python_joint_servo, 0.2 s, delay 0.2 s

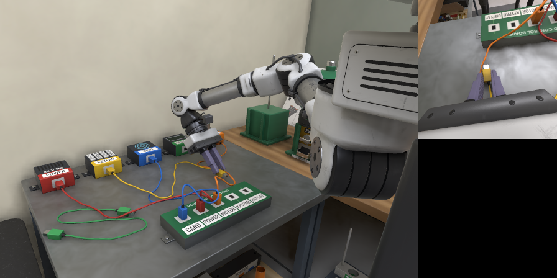R joints 45 103 -117 81 124 -108 19, 669 -120 884, -69 -9 -72, -14 99 1, 18. Torso joints 631. Base. Camera 75 409 1286, 72 -59 -36, -62 -78 3
arm.servo_j([0.793, 1.798, -2.034, 1.410, 2.158, -1.885, 0.337])
arm.gripper.move(0.018)
torso.move(0.631)
base.move(0.000, 0.000, 0.000)

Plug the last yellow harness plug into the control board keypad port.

arm.servo_j([0.939, 1.957, -1.826, 1.742, 2.022, -1.679, 0.206])
arm.gripper.move(0.000)
